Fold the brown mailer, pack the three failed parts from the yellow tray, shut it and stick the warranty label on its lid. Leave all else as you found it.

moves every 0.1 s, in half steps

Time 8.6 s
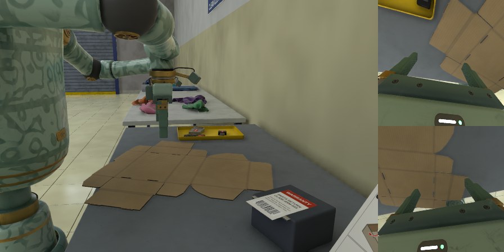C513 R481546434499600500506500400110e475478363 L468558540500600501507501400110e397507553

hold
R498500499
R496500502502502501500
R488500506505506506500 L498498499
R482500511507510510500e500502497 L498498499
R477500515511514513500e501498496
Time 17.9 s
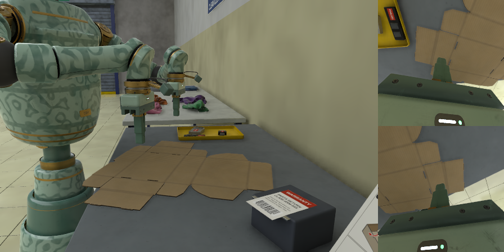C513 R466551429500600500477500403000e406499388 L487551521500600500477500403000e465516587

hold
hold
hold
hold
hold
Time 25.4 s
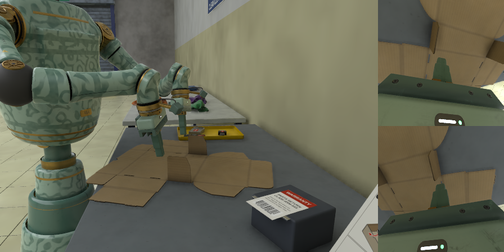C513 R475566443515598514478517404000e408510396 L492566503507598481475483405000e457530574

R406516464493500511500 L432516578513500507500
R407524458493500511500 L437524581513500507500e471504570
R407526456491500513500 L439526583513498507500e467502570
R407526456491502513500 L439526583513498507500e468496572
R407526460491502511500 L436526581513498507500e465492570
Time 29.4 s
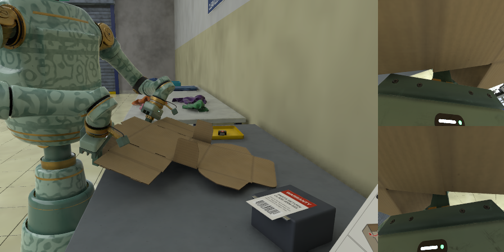C513 R429573451478587545477540411000e384512384 L451573528459587471478460411000e439529608

R518492568520504478500 L483492433473494489500
R517508567507512475500 L483508433482488480500e455542473
R515526563492518479500 L483526437498482478500e459546458
R512540557480518486500 L486540443512480479500e470544447
R511546543471512491500 L489548457522488478500
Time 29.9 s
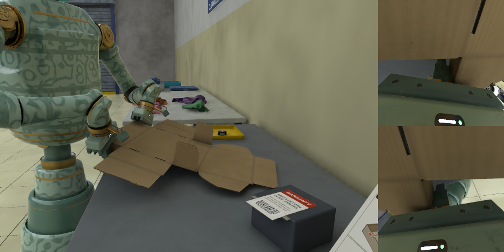C513 R434579464500591542473540412000e384520390 L448579514480591463482460410000e430539599

R507542544469502493500 L483546460524498479500
R500500498498500500500 L500500502502500498510
L500504502504502498505
hold
L498502496508502499500
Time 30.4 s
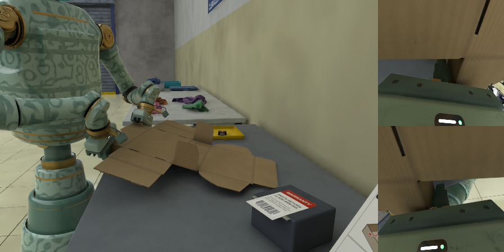C513 R434579464501590543472542413000e382520390 L448580514481590462482458411000e428539600

hold
hold
hold
R497508490 L494508485
R495512476 L493514471
R493514471 L490516463
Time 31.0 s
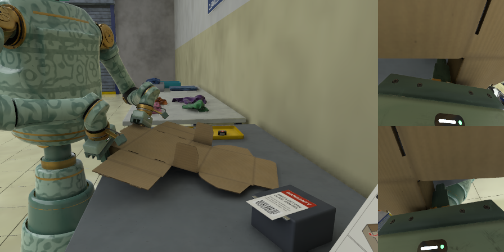C513 R433581461501590543473541413000e380520389 L448581512481591462483459410000e428541597

R493514471 L492516465
R493514471492498501500 L493514473506502497500
R492512467486498502500 L496512486510502495500
R494506460478498500500 L503508510519502490500
R493502454470496499500 L512504533525504487500e517496494
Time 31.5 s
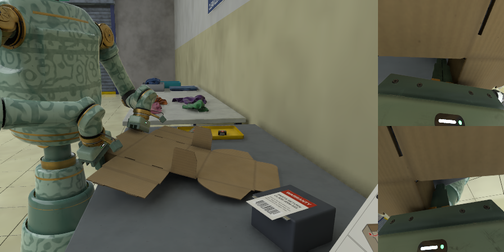C513 R432584452501593536473534410000e378517386 L447584507484594469480466408000e429543591

R492500449468496500500 L515502545527504487500
R492498447470496499500 L514500551525502485500
R488498447474498499500 L516498553523502485500
R488498447476500499500 L516500553521502488500
R492496443480500500500 L520498554519500490500
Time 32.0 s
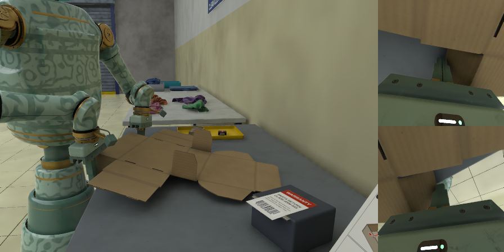C513 R429584438502600510476510403000e377513383 L452584521496599490475489404000e433540595

R496496442484500502500 L522496554517500494500
R495496440484500504500 L524496554514500496500
R496494444486500504500 L524496550512500497500e505484526
R498494466 L516496532508500497500
hold
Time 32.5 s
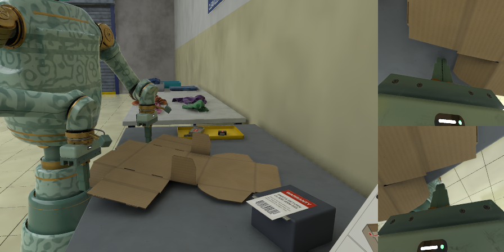C513 R428582424500600498476498403000e374509381 L457583533500600502475502403000e436535601

hold
R500500500
R502494502 L500500500
R512466517504498500500 L506496497500496500500
R522438536510498497500 L511492495500492500500
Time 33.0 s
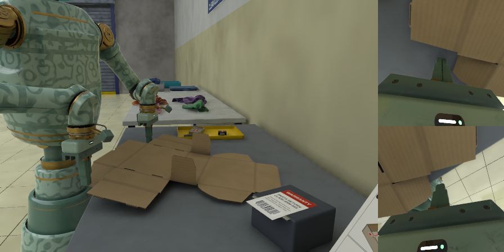C513 R430577426500600500477500403000e375508380 L458583533500600502477502403000e436535601

R528440555514498496500 L513490494500490500500
R530458573516498498500 L514490496500492500500
R529474585516500496500 L508494497
R528482591516500496500 L504498500500498500500
R527492596514500496500
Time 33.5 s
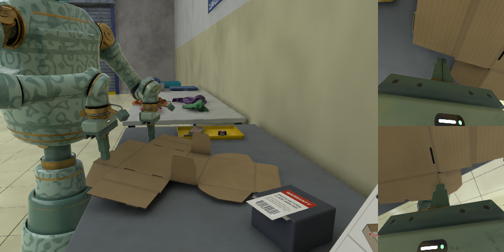C513 R438568448503599514478514404000e387510385 L461581532500600502482502402000e438535599

R525500596514500496500
R522508594516500496500
R520514586514500496500
R516522571512500497500
R511528549508500497500
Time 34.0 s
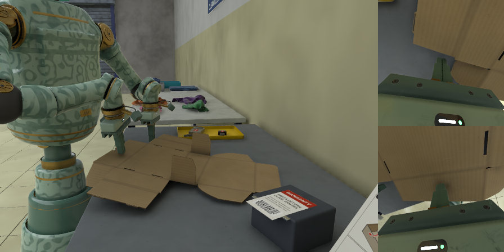C513 R444572471505597525478526406000e399519396 L461581532500600502482502402000e438535599

R507538527
R503544510
R498548502
R498546502
R500532502
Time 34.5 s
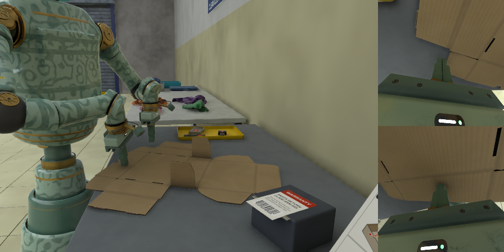C513 R444584473506596526478527406000e397526401 L461581532500600502482502402000e438535599

R500518500
R500512500
R500514498
R500514498
hold
R500514498500500500500
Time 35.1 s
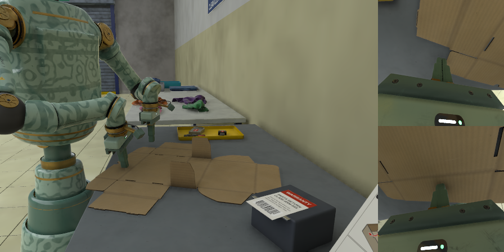C513 R445585473506596527478527406000e396527402 L461581532500600502482502402000e438535599

hold
hold
L508514501498502500500
L514528502498504500500
L510524499
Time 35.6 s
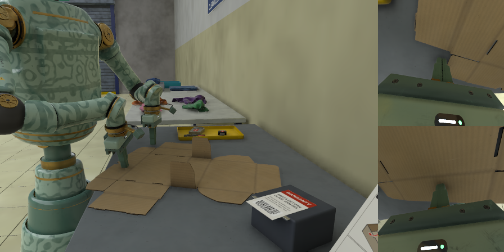C513 R445585473506596527478528406000e396527402 L462585533500600502480502402000e437536599

L504514496
L499510492
L499508490
L498504486
L496502480
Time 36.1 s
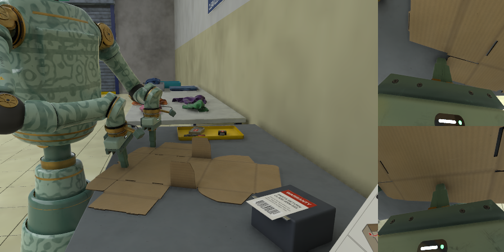C513 R445585473507596527478528406000e396527402 L462587530500600502480502402000e436537597

L496502482
hold
hold
L499498490498500516500
L499490490499500532500
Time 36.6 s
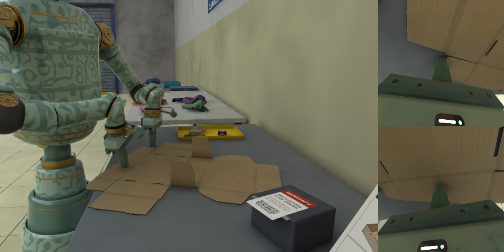C513 R445585473507596526478527406000e396527402 L462586530493600503480502402000e438537595

L497482488494500539500
L496474484488500538500
R498514502 L494468481482502534500e516490496
L493464475473504529500e504496500
L490462463468506522500e496502500
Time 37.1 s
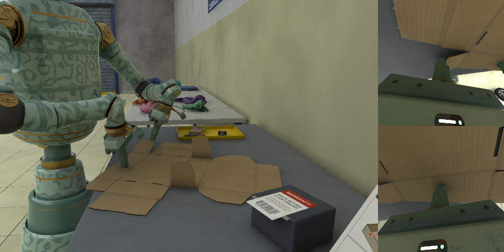C513 R445585473507596526478527406000e396526402 L461578527463592490479481404000e445533594

L489460453465506512500e489510495
L483468437462504506500e476524486
L483478434464500500500e468532479
L485492433473494489500e457536473
L485508435482488480500e448540467
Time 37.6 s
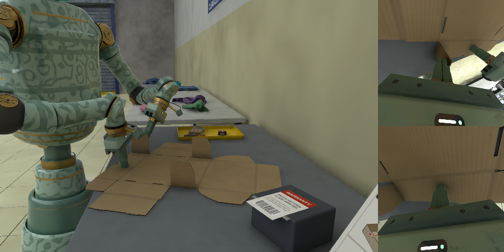C513 R445585473507596526478527406000e396527402 L457573510464586464477455414000e439539589

L483526439498484478500e451538459
L486542443510482479500e460532450
L489548457520488478500e476520448
L493548475526496477500e489514453
L499534488518500478500
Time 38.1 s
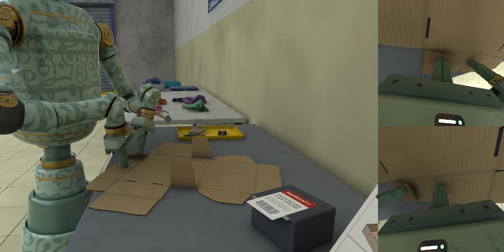C513 R445585473507596526478527406000e396527402 L453584498487596474477472407000e430547577

L502520496508502481500
L500510500503500490500
hold
hold
R494494485496502502500 L500512500
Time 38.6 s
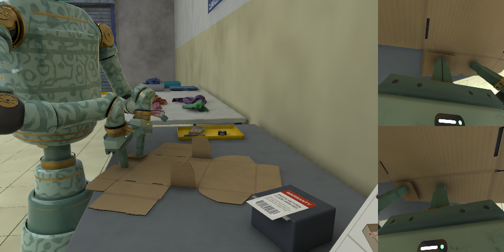C513 R445585473507596526478527406000e396527402 L453585498494597476475475406000e428548576

R490476463490504503500 L502516500
R487474437488504503500
R483482419487504505500
R480490406485504506500
R477496398485504506500
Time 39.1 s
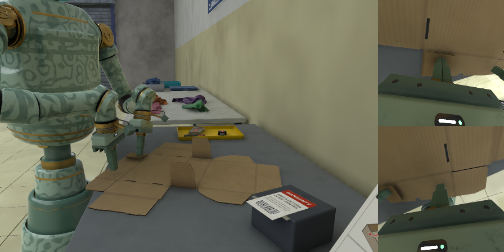C513 R439580452504599513474514405000e391519392 L453585498493597476475475406000e428548576

R474500394485504506500
R474500392485504506500
R476500394483504506500
R477500402484504504500
R485500439490504503500
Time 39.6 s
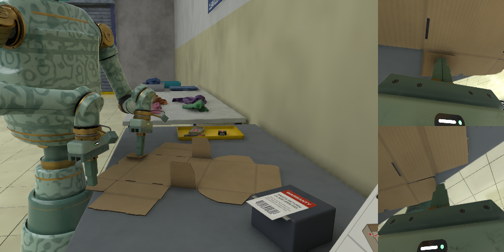C513 R433580425500600499469499405000e379509381 L453585498493597476475475406000e428548576

hold
hold
hold
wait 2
R502502500
R504502500
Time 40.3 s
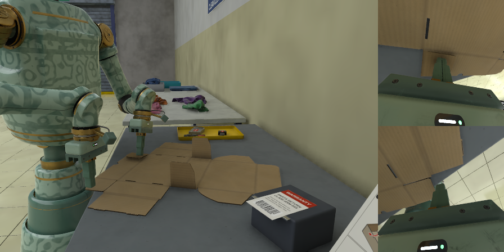C513 R432580424500600498469498405000e378508381 L453585498493597476475475406000e428548576

hold
hold
hold
R504516500
R504530502500498500500
R504526504
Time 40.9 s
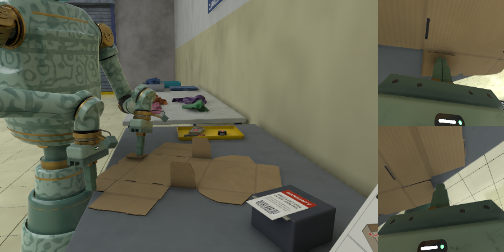C513 R433584424500600498470498405000e378510382 L453585498493597476475475406000e428548576

R502514504
R503508506
R503506506
R502506504
R503508506
